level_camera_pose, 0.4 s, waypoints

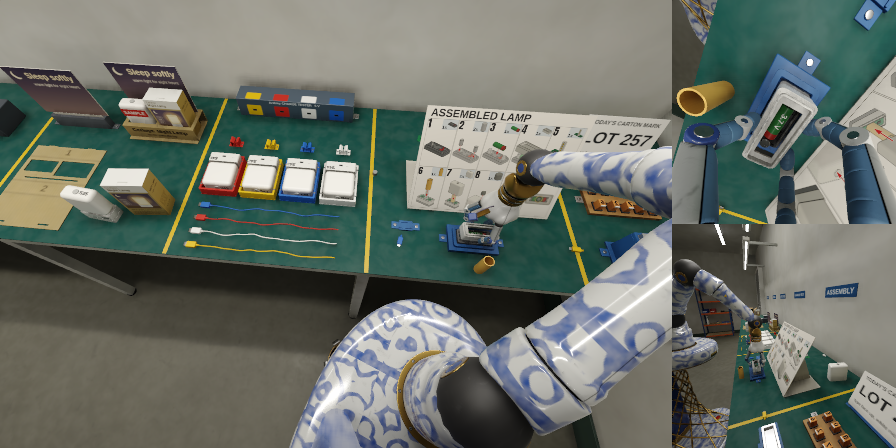R 399 727 378, -4 100 -3, 10 3 99, 46, tips 0 -38 146, 22 18 145, -22 18 145. Base. Camera 788, 0 88 47, 100 0 0
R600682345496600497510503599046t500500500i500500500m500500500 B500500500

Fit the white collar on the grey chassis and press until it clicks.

R600684345496600497510503599032t500513497i496493498m504493498
